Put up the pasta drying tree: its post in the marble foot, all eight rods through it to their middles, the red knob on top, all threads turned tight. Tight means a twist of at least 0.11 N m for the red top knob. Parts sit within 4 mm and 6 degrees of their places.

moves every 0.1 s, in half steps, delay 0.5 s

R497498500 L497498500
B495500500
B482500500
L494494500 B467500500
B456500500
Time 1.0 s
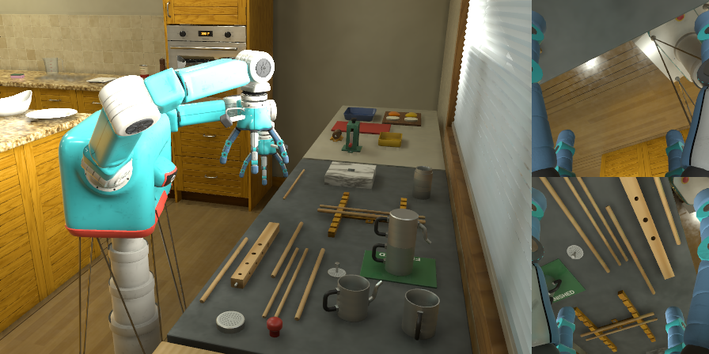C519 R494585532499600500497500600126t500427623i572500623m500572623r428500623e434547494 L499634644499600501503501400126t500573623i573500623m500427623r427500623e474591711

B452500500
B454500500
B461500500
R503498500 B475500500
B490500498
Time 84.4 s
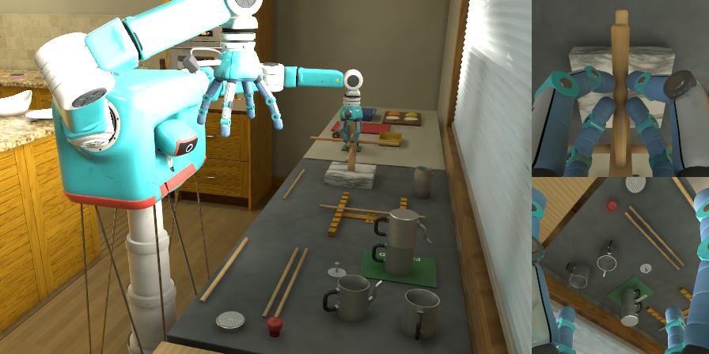C519 R488550474499600500527500596126t500427623i572500623m500572623r428500623e426525450 L578617693499600498412499453019t500516623i515500622m500485622r484500622e505561697

L492466494500494500500r497500500
L485464484500488500500t500502500i502500500m500498500r498500500
L473474468500476500500t500503500i504500500m500497500r496500500
L459488451500462500500i503500500
L447504435497450500500
L438516426497442500500
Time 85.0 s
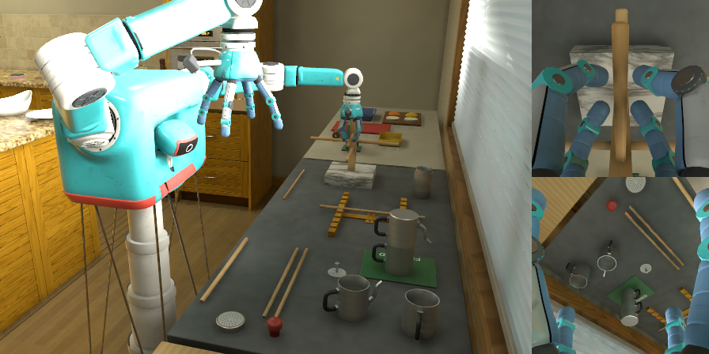C519 R488550474499600500527500596126t500427623i572500623m500572623r428500623e426525450 L578615693499600498412499453032t500523623i522500623m500477623r478500623e505560697

L434522422499438501500
L434522419499438501500
L433524418499438501500
L434522419499438501500e500498500
L434522419499436501500e504500496
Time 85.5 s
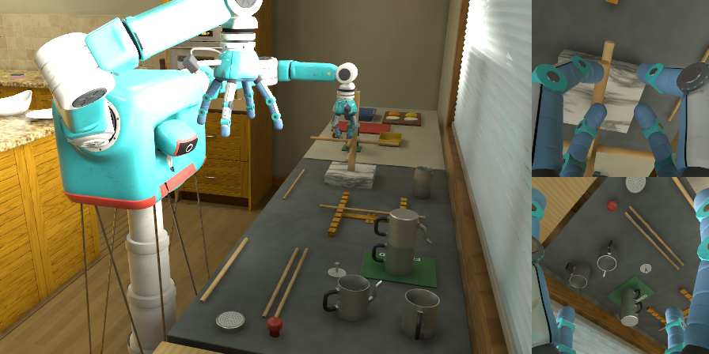C519 R488550474499600500527500596126t500427623i572500623m500572623r428500623e426525450 L569611682500600498429499430039t500526623i526500623m500474623r474500623e499556704

L434522419497436500500e512506489
L434524419497436500500
L434522419499438501500
L434524419497438503500
L436522420499436501500
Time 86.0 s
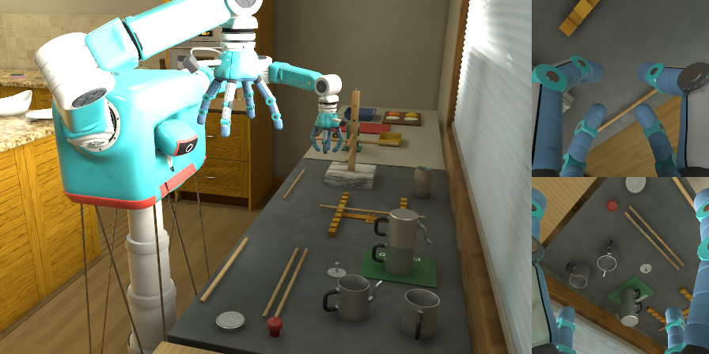C519 R488550474499600500527500596126t500427623i572500623m500572623r428500623e426525450 L551618660501600499479499402040t500526623i526500623m500474623r473500623e495556707

L434522419499436501500
L434522419499436501500
L433524420499436501500
L436524420499436501500
L436522420499436501500
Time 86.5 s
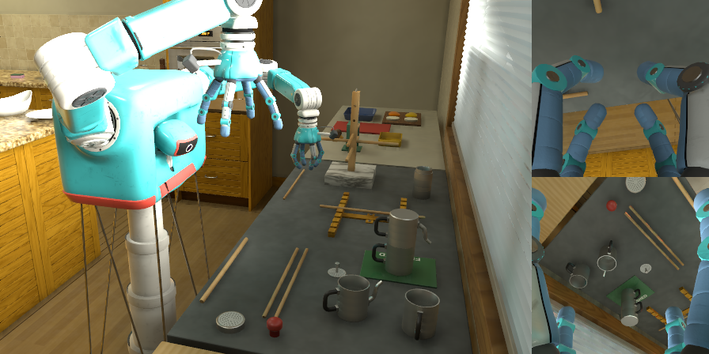C519 R488550474499600500527500596126t500427623i572500623m500572623r428500623e426525450 L533625637502600499537498407040t500526623i526500623m500474623r473500623e500560703

L434522419499436501500e532542417
L433522420499438501500
L434522422500438500500
L436524420500436500500
L436524420499436501500
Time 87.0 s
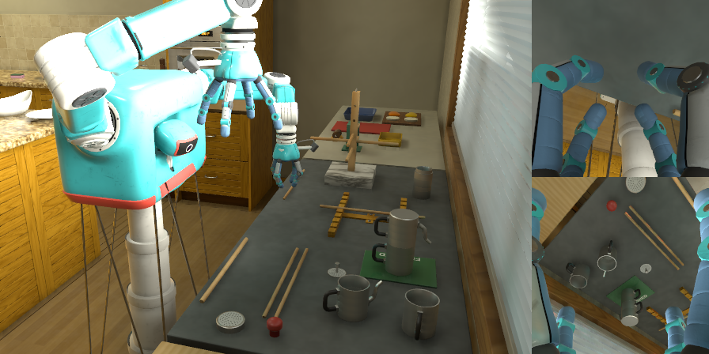C519 R488550474499600500527500596126t500427623i572500623m500572623r428500623e426525450 L515632615502600499583498445040t500526623i526500623m500474623r473500623e510570688

L438526423499440501500
L442530431499446501500
L453532445497456500500
L467532462499468499500
L482526478500482500500
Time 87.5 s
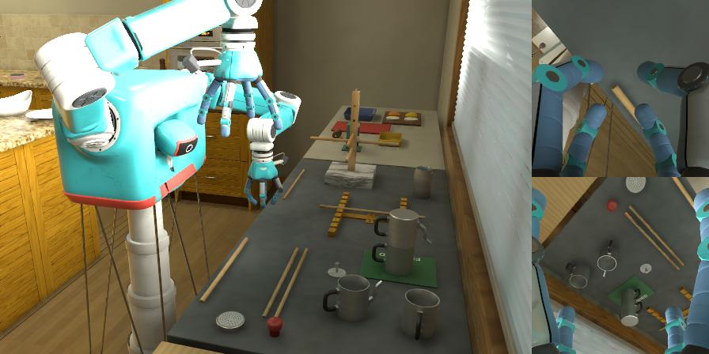C519 R488550474499600500527500596126t500427623i572500623m500572623r428500623e426525450 L497639592502600500600498501040t500526623i526500623m500474623r473500623e516583662

L492520491500492500500
L496512498
hold
hold
L500508500
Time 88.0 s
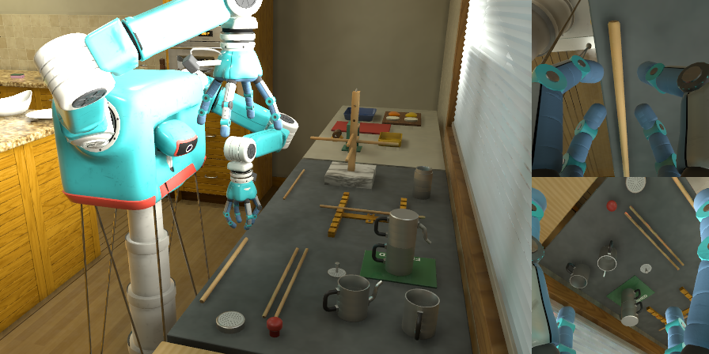C519 R488550474499600500527500596126t500427623i572500623m500572623r428500623e426525450 L484647575502600500589498545040t500526623i526500623m500474623r473500623e512597642

L501520499500500503500
L499530499
L499536499500502503500
L499534499
L500530500
